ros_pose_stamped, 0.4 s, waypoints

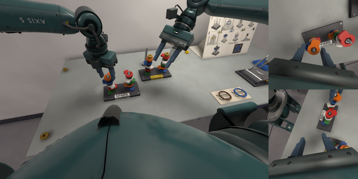R 394 -192 194, -29 50 -82, 87 50 0, 54. L 419 49 131, 1 -1 -100, -49 -87 0, 49. Base. Head -11 53. Camera 102 -15 428, 58 -12 -80, -20 -98 0
right_pose: {position: {x: 0.3944, y: -0.1919, z: 0.1938}, orientation: {x: -0.476, y: -0.825, z: -0.154, w: 0.262}}
right_gripper: {position: 0.0540}
left_pose: {position: {x: 0.4186, y: 0.0487, z: 0.1306}, orientation: {x: 0.967, y: -0.254, z: 0.005, w: 0.003}}
left_gripper: {position: 0.0494}
base: {forward: 0.0000, left: 0.0000, turn_left: 0.000}
head: {pan: -0.199, tilt: 0.932}

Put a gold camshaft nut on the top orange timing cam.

right_pose: {position: {x: 0.3943, y: -0.1919, z: 0.1938}, orientation: {x: -0.476, y: -0.826, z: -0.154, w: 0.261}}
left_pose: {position: {x: 0.4493, y: 0.0842, z: 0.1861}, orientation: {x: 0.984, y: -0.161, z: 0.070, w: 0.013}}
left_gripper: {position: 0.0430}
base: {forward: -0.0002, left: -0.0001, turn_left: 0.000}
head: {pan: -0.201, tilt: 0.929}
